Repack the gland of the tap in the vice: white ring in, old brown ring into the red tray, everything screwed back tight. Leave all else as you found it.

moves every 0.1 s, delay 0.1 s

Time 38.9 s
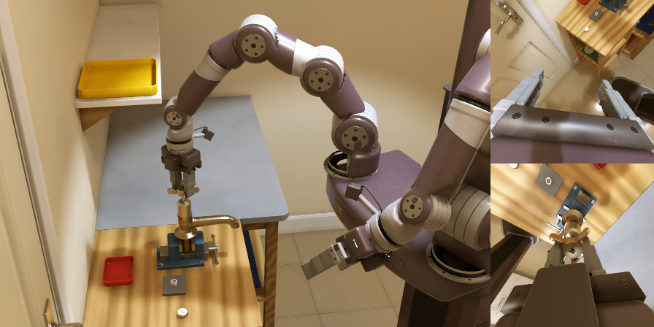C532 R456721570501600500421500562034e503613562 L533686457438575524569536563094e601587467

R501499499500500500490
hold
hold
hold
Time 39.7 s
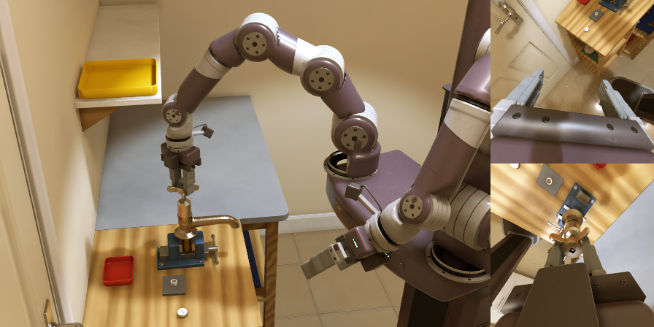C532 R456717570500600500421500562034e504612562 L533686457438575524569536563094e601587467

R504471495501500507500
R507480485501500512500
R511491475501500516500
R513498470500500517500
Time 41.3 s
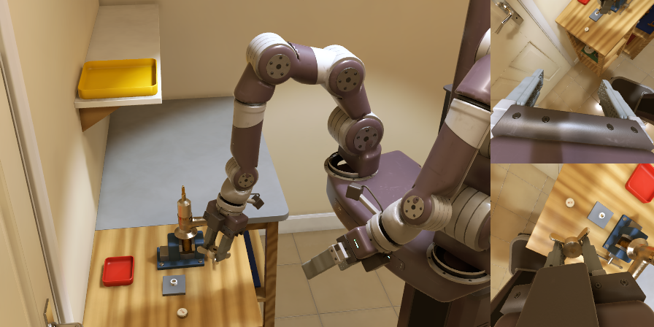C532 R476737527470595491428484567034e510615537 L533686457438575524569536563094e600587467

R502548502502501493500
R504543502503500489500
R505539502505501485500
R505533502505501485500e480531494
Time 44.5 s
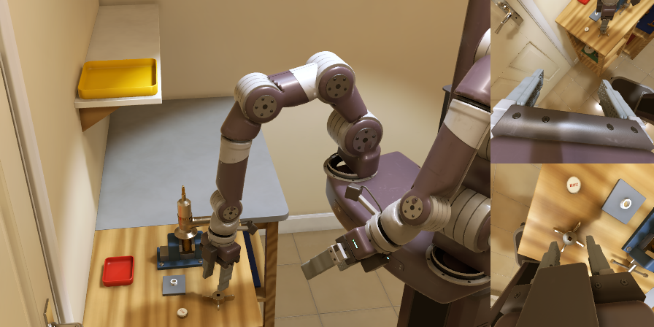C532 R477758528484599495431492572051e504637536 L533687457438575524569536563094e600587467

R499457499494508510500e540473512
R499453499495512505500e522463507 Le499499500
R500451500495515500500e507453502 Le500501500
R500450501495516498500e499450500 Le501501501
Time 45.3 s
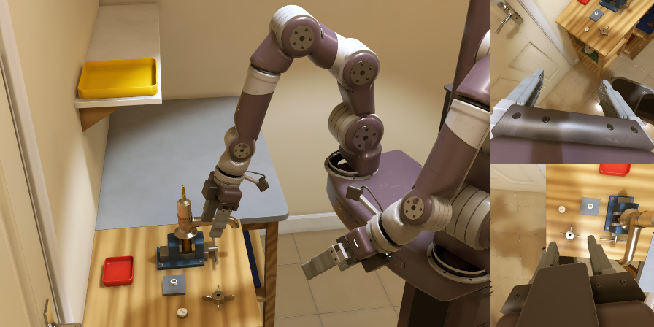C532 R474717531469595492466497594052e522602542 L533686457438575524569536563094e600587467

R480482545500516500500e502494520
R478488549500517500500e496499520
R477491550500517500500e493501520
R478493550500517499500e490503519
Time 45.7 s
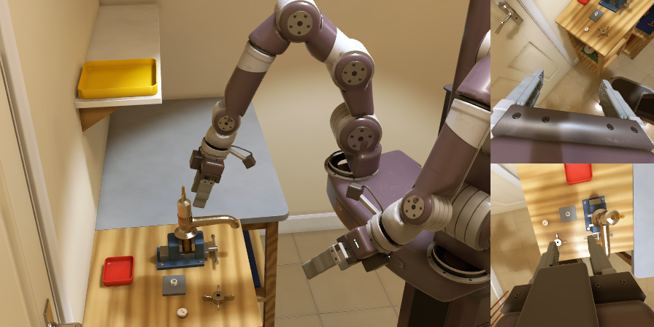C532 R465709550468595498490498600052e524597551 L533686457438575524569536563094e601587467

R479494548501516498500e489505518
R483503540500514499500e485509516
R489515528499512500500e482513513
R495523515499507500500e481516509
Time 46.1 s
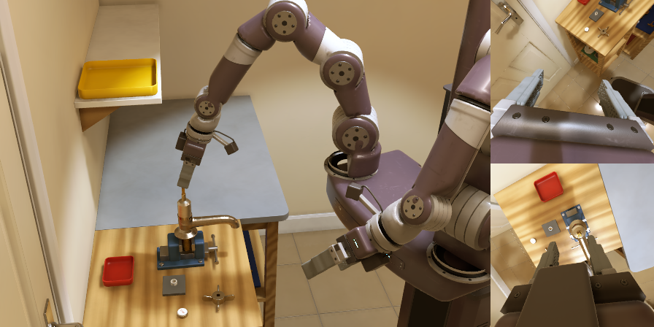C532 R457709568470595504512500599052e519600558 L533686457438575524569536563094e601587467

R499528505e481516505
R501529501
R502529500
R502528499
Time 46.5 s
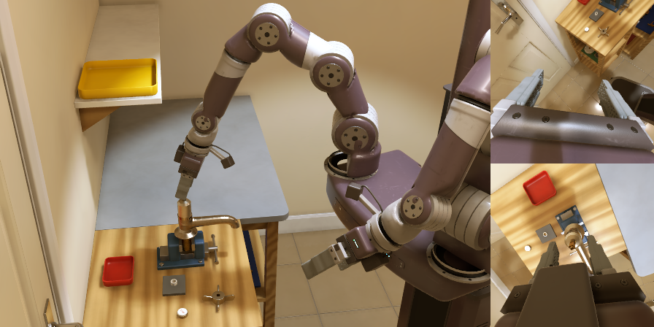C532 R455722571470595505516500599052e510607561 L533686457438575524569536563094e601587467

R501526499
R502520500
R502513500
R502506500
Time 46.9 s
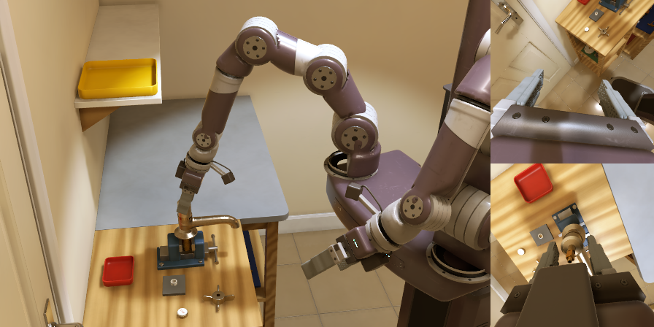C532 R456732571470595505516500599052e504615562 L533686457438575524569536563094e601587467

hold
hold
R501499500
hold
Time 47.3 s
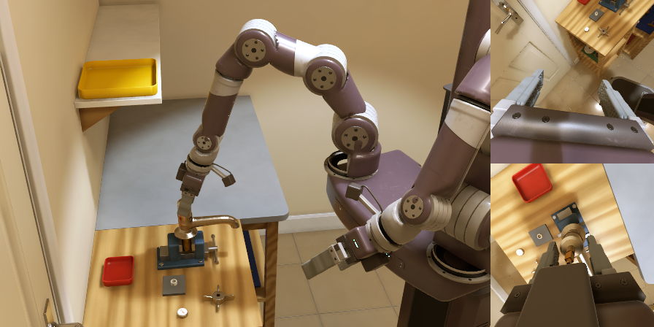C532 R456734571470595505516500599052e503616563 L533686457438575524569536563094e601587467

hold
R501499500500501500460
R501499500500501500460
R501499499500500500460
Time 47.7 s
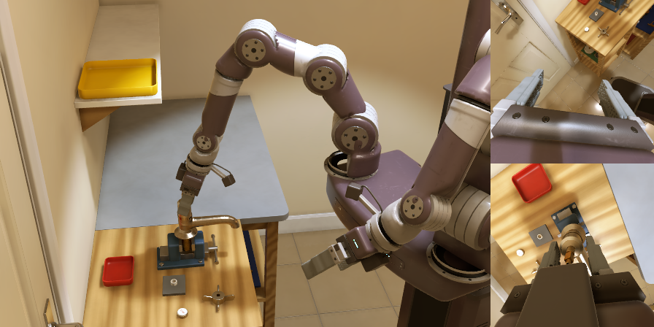C532 R456734571470595505517500599035e503616563 L533686457438575524569536563094e601587467

R501499500500500500490
R501499500500500501490
R501499500500500501490
hold
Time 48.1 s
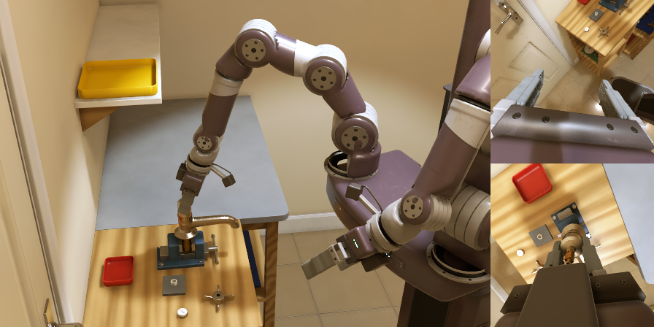C532 R456734571470595505517500599034e503616562 L533686457438575524569536563094e601587467

hold
hold
hold
R501487500e501489500 Le500501500
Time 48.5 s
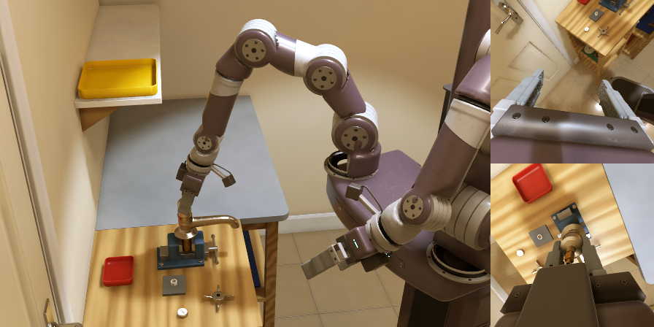C532 R456734571470595505517500599034e504616562 L533686457438575524569536563094e601587467

R501475500
R501469500
R501467500
R501465500
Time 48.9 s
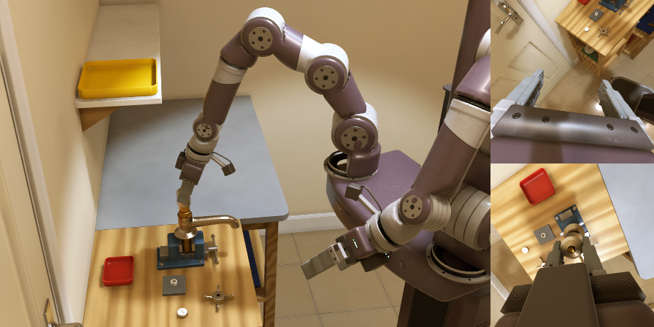C532 R456723571469595505517500599034e507609562 L533686457438575524569536563094e601587467

R500466499
R500467499500499500500
R498470496500498500500
R490486483500497501500
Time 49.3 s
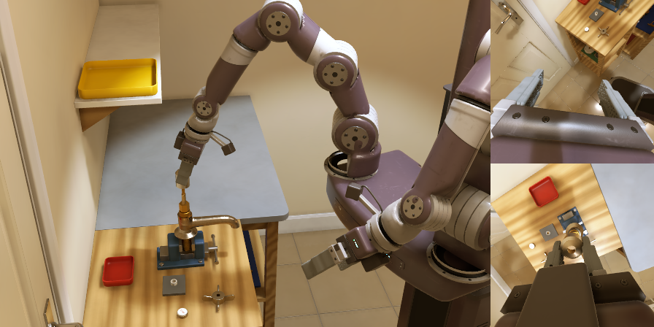C532 R456708570469595505516500599034e516601560 L533686457438575524569536563094e601587467

R481505468500495502500
R476518461499494503500
R476523459498494504500
R476526458498493504500
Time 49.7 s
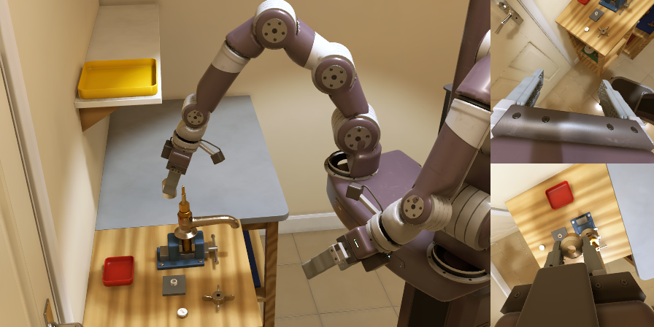C532 R447712557467594502509501600034e512603555 L533686457438575524569536563094e601587467

R477526458498493503500
R478526458498494502500
R478527458498494502500
R479531461498493502500
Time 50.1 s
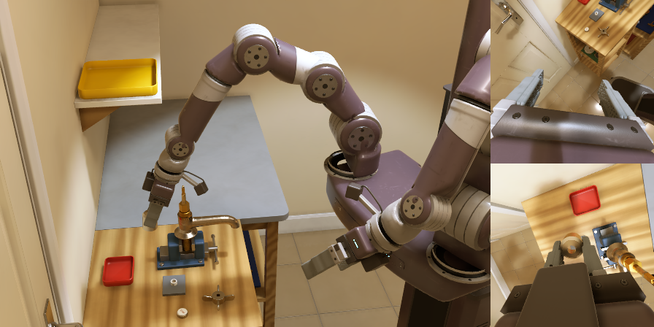C532 R438722541464593497500503600034e502614547 L533686457438575524569536563094e601587467

R482536466499493502500
R487543476500494502500
R493549485500494502500
R498552493502494499500
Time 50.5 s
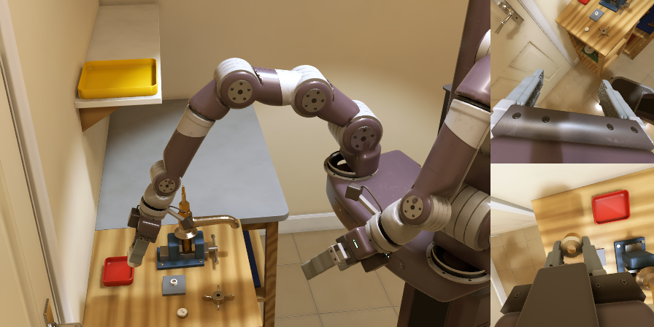C532 R429741526463593493489503599034e492630539 L533686457438575524569536563094e601587467

R501552498503495497500
R503548500503495496500
R503541501502495497500
R502529501501497498500
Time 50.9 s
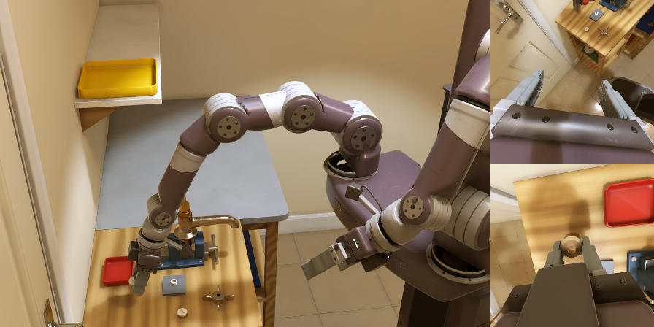C532 R429763525469595494481500598034e486649537 L533686457438575524569536563094e601587467

R502518501
R502511501
R502509500
R500504500
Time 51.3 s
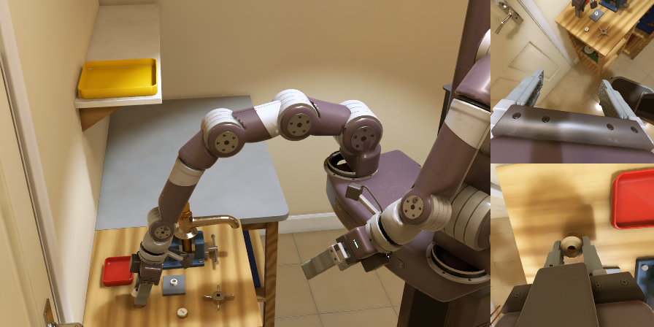C532 R429771525470595494480500598034e485658537 L533686457438575524569536563094e601587467

hold
hold
hold
R502500500500500500513
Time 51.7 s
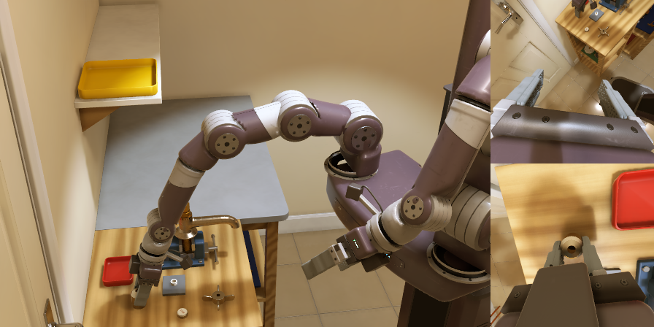C532 R429772525470595494480500598034e485659537 L533686457438575524569536563094e601587467

hold
hold
R501498501
R501498501
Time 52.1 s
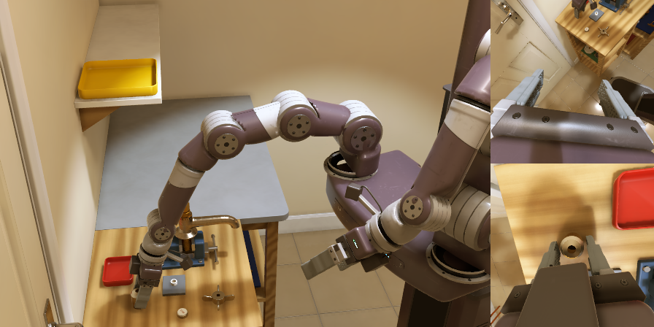C532 R429772525470595494480500598047e485659537 L533687457438575524569536563094e601587467

hold
hold
R501488500
R501475500
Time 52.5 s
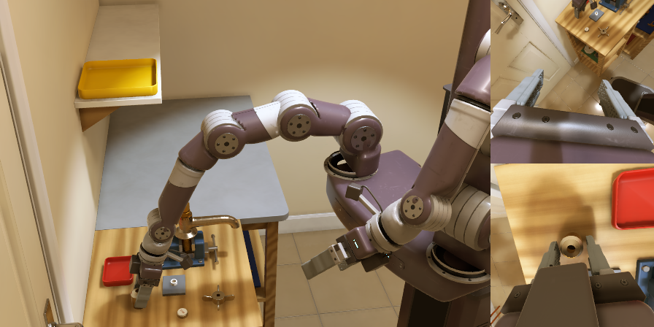C532 R429772525470595494480500598047e485659537 L533686457438575524569536563094e601587467

R500468500499501500500
R500465500499504500500
R500459500497507502500
R500452499495510504492
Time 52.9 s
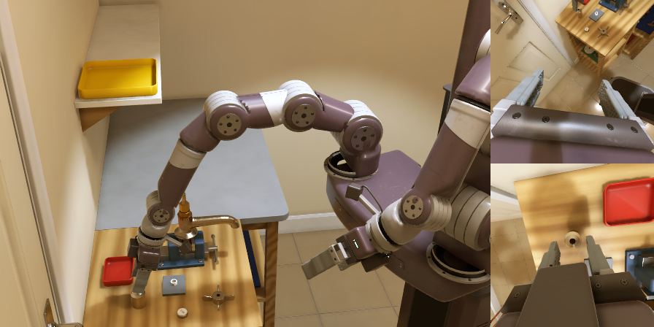C532 R429757525469595494484501599047e486648537 L533686457438575524569536563094e601587467

R499447500495512504500
R500446500495512503500
R500446500495512501500
R500447500495513499500
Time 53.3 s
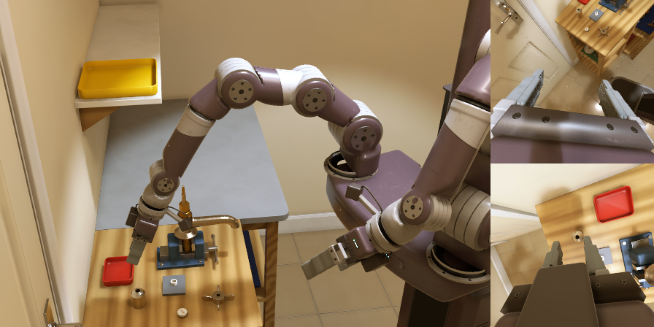C532 R428734525462592492501509600039e493629538 L533686457438575524569536563094e601587467

R501448501495513499500
R503449505495512499500
R509454516496513498500
R516465529497513498500
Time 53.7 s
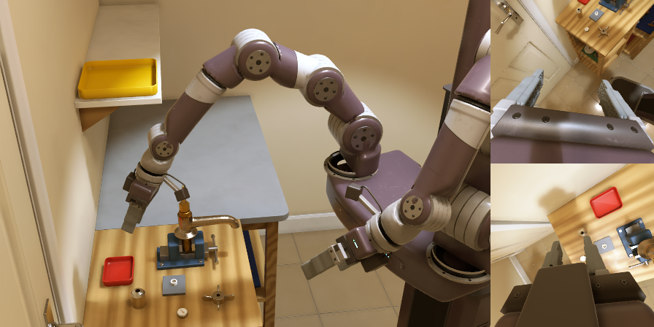C532 R429712527462592492520516597039e502614541 L533687457438575524569536563094e601587467

R521480540498513498500
R524493546499514498500
R526500547500513498500
R526502547500513497500
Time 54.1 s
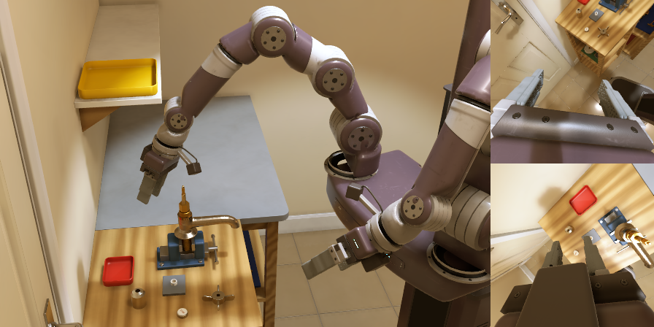C532 R439705544463593497539518590039e510605548 L533686457438575524569536563094e601587467

R525503543500511493500
R523504538500508488500
R522504534500505484500
R520505530500504482500
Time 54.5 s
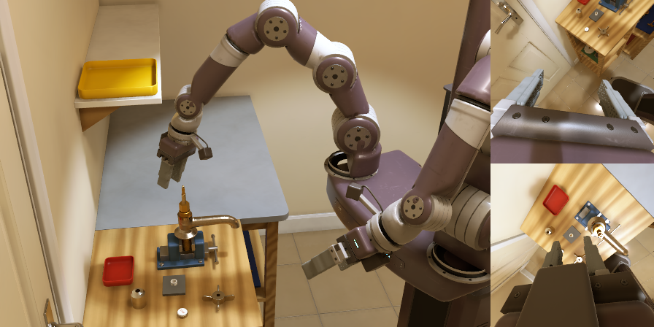C532 R449706562475597501553513584039e514602556 L533686457438575524569536563094e601587467

R517511522500504482500
R513519515499505484500
R507525508499508491500
R503528503500512497500
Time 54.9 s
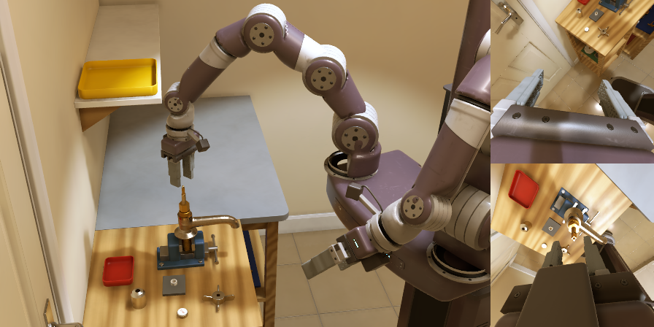C532 R455713570499600499561501580039e507607561 L533686457438575524569536563094e601587467

R502529500501514499500
R501528499500513500500
R501525499500512501500
R502522500500511501500
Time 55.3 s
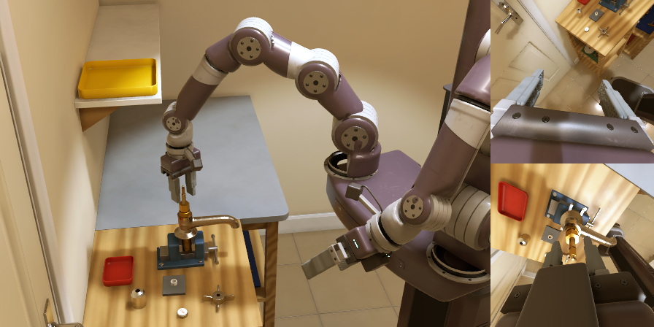C532 R456725571501600500574500568039e501615563 L533686457438575524569536563094e601587467

R501518500
R501512500
R501505500
hold
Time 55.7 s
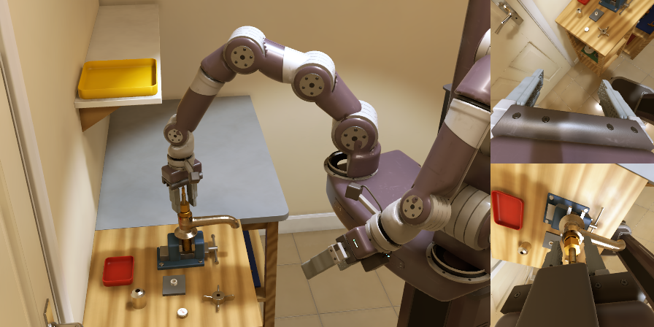C532 R456733571500600499580500560039e498620564 L533686457438575524569536563094e601587467

hold
hold
R501499499500501500500
R501499499500501500460
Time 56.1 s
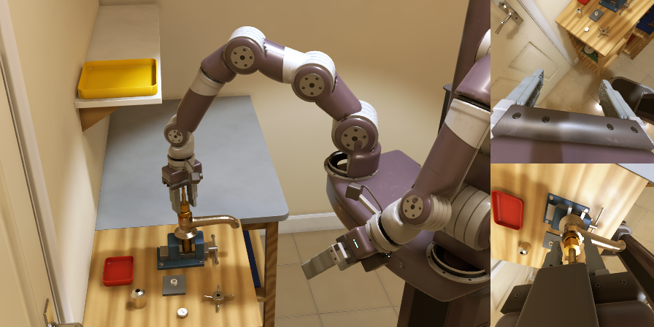C532 R456733571500600499580500560039e497621564 L533686457438575524569536563094e601587467

hold
hold
hold
hold
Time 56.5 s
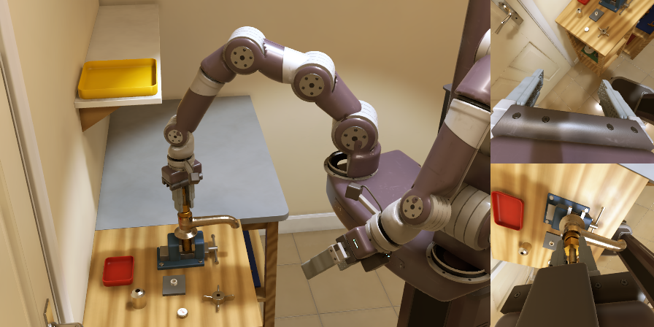C532 R456733571500600499580500560023e497621564 L533686457438575524569536563094e601587467

hold
R501499500500492500500
R501499500500483500500
R501499500500474500500
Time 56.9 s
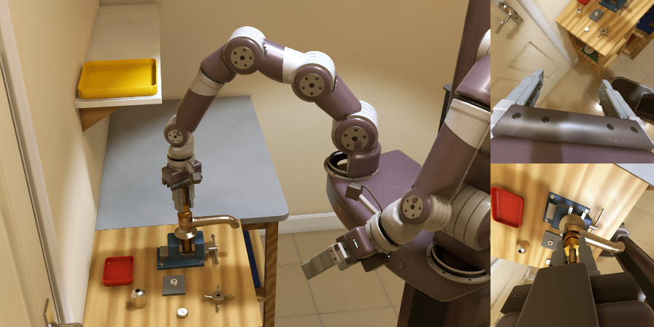C532 R456733571500600499575500566023e497621564 L533686457438575524569536563094e601587467

R501499500500466500500
R501499500500457500500
R501499500500450500500
R501499500500448500500
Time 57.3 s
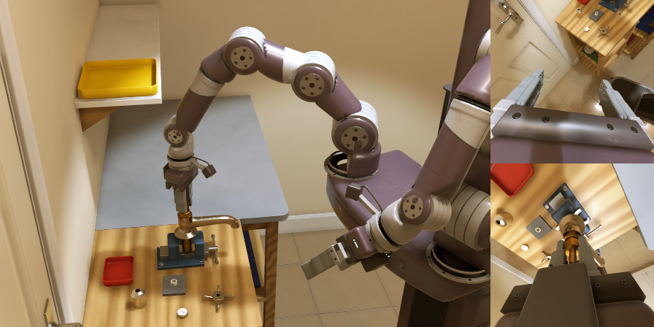C532 R456733571500600500526500596023e497621563 L533686457438575524569536563094e601587467

R501499500500447500500
R501499500500447500500
R501499500500447500500
R501499500500447500500
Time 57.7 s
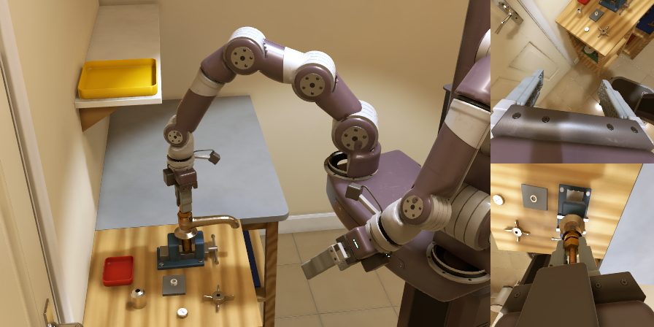C532 R456733571500600500448500586023e497621563 L533686457438575524569536563094e601587467

R501499500500447500500
R501499500500447500500
R501499500499446500500
R501499500499447500500
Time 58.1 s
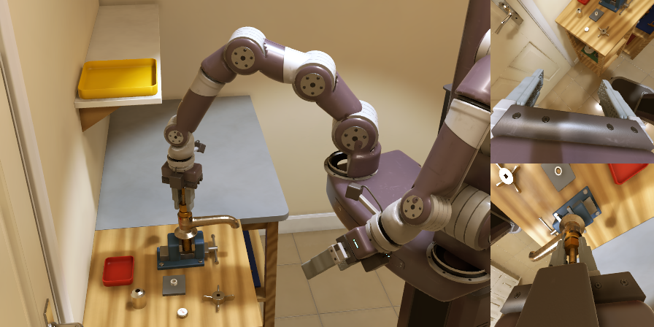C532 R456733571500600500402500521023e498621563 L533686457438575524569536563094e601587467

R501498500500447500500
R501498500500447500500
R501498500499447500500
R501498500500447500500
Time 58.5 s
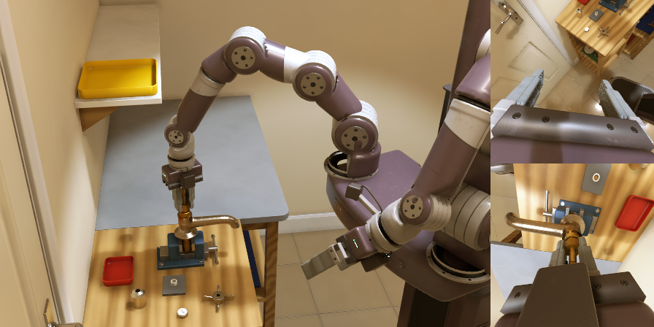C532 R456733571500600500412500452023e498620563 L533686457438575524569536563094e601587467

R501498500500451500500
R501498500500470500500
R501499500500489500500
hold
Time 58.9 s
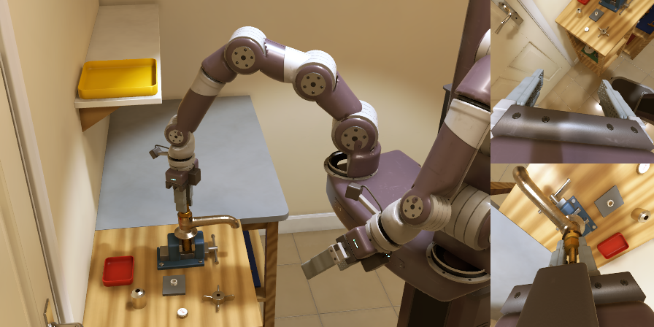C532 R456733571500600500462500407023e498620563 L533686457438575524569536563094e601587467

hold
R501499500500500500512
hold
hold
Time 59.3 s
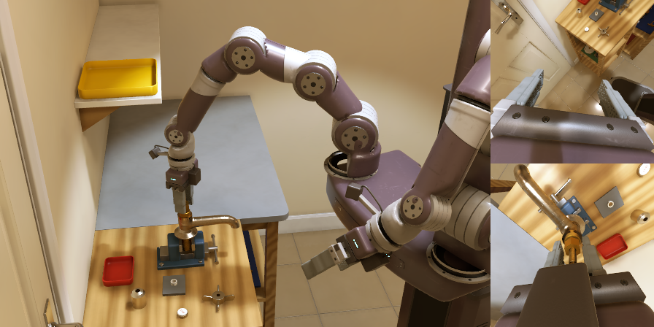C532 R456733571500600500463500407034e498621563 L533686457438575524569536563094e601587467

hold
R501499500500504500500
R501498500500523500500e497498501 Le500501500
R501498499500542500500
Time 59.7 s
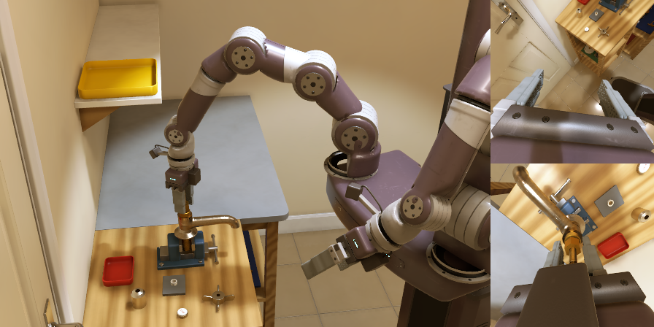C532 R456733571500600500456500410035e498621563 L533686457438575524569536563094e601587467

R502500499500550500500
R502500500500552500500
R501499500500553500500
R501498500500552500500
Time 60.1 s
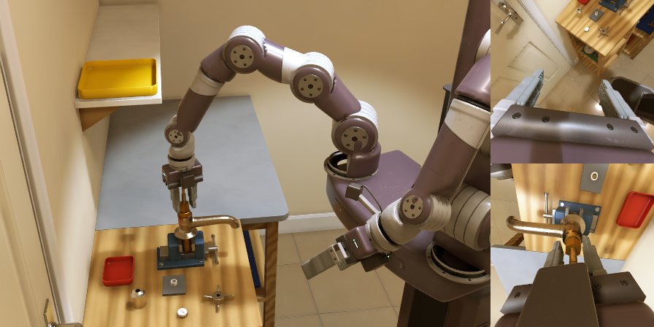C532 R456733571500600500406500465035e497620564 L533686457438575524569536563094e601588467

R501499500500553500500
R501499500500553500500
R501499499500553500500
R501499499500553500500
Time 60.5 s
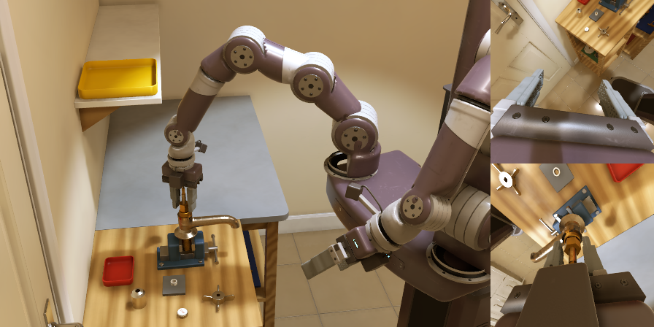C532 R456733571500600500410500544035e497620564 L533686457438575524569536563094e601588467

R501499500500552500500
R501499500500552500500
R501499500500552500500
R501499499500553500500
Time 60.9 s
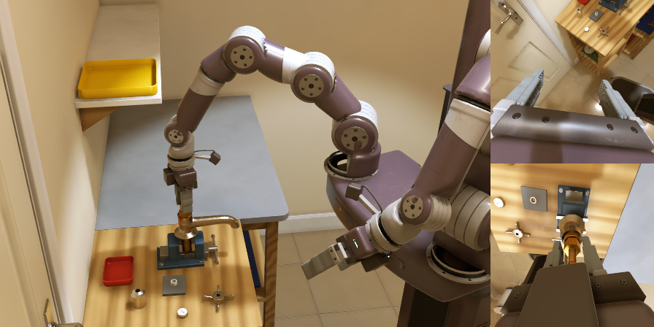C532 R456733571500600500469500595035e497620564 L533686457438575524569536563094e601588467

R502499499500553500500
R502499500500552500500
R501498500500553500500
R501498500500553500500
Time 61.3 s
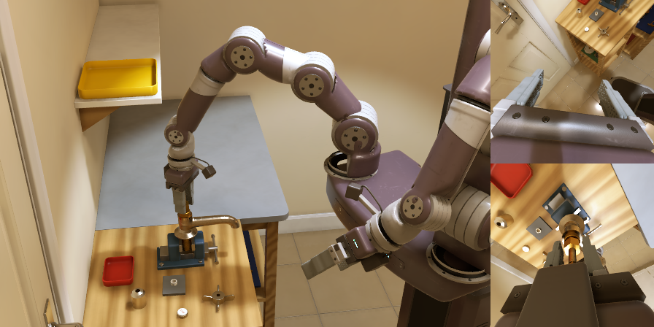C532 R456733571500600500538500592035e497620563 L533686457438575524569536563094e601588467

R501499500500552500500
R501499500500553500500
R501499499500553500500
R501499499500553500500
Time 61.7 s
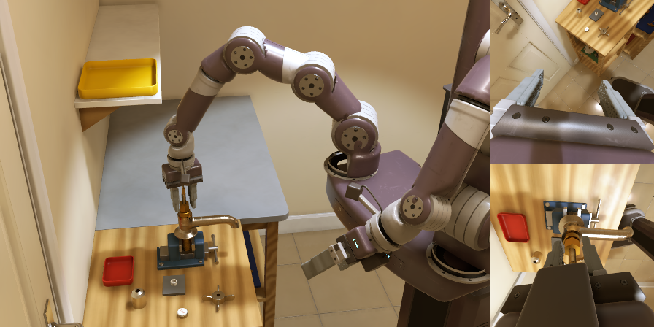C532 R456733571501600500593500536035e497620563 L533686457438575524569536563094e601588467

R501499500500553501500
R501499500500552501500
R501499500500552500500
R501499500500549500500
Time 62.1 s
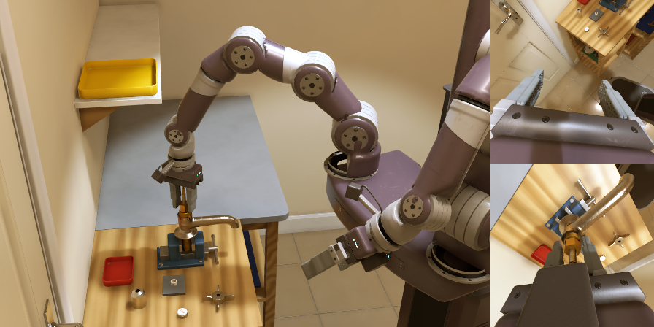C532 R456733571500600499586500449035e498620564 L533686457438575524569536563094e601588467

R501499500500530500500
hold
hold
hold
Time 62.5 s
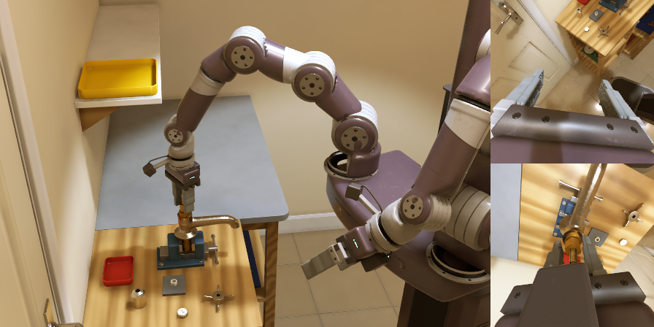C532 R456733571500600499561500421035e498620564 L533686457438575524569536563094e601588467

hold
hold
R502499499
hold
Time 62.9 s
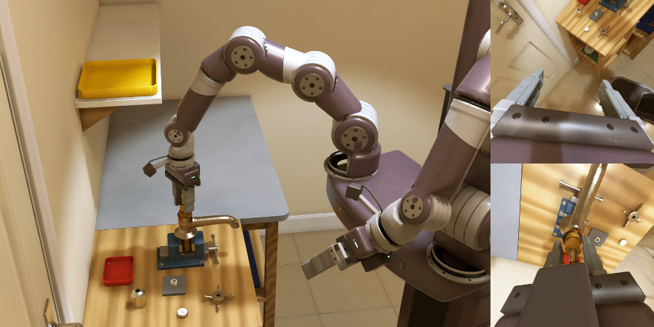C532 R456733571500600499562500421035e498620564 L533686457438575524569536563094e601588467

R501499499
hold
hold
R501499500500500500465
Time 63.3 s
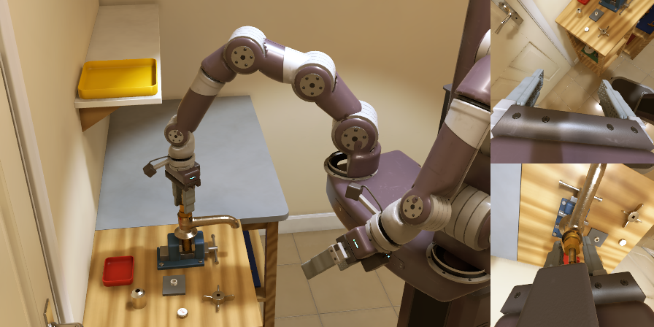C532 R456733570500600499562500421035e498620564 L533686457438575524569536563094e601588467

hold
hold
hold
hold
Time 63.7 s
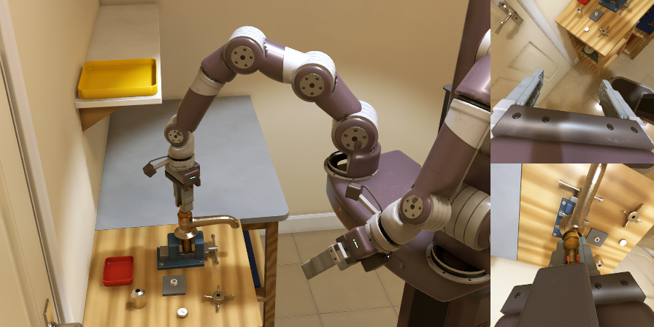C532 R456733571500600499562500421023e498620564 L533686457438575524569536563094e601588467

hold
R502499499500478500500
R502498499500456500500
R502498499500448500500
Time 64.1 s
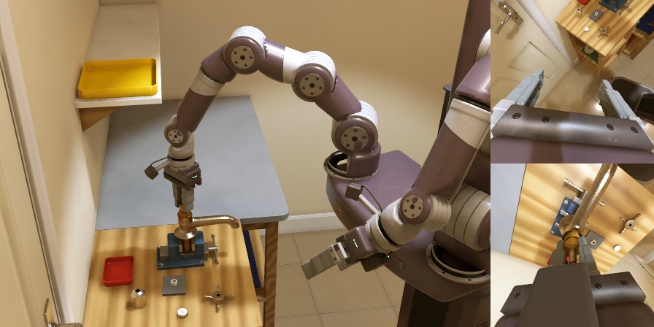C532 R456733571500600499578500438023e498620564 L533686457438575524569536563094e601588467

R502498499500448500500
R502498499500448500500
R502498499500448500500
R502498499500447500500
